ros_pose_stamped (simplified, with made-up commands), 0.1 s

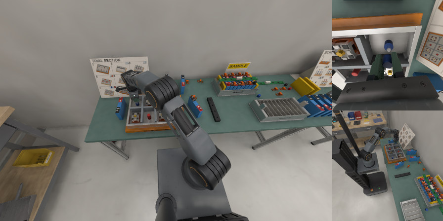R 543 326 112, 0 -1 -100, 99 12 0, 21. Base. Head -5 56. Camera 11 161 718, 56 -5 -83, -9 -100 0
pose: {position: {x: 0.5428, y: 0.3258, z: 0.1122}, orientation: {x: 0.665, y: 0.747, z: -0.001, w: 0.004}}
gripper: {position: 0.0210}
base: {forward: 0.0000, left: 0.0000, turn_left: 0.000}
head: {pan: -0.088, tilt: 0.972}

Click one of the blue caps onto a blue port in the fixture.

pose: {position: {x: 0.5446, y: 0.3319, z: 0.0990}, orientation: {x: 0.665, y: 0.747, z: 0.001, w: 0.004}}
gripper: {position: 0.0000}
head: {pan: -0.089, tilt: 0.970}
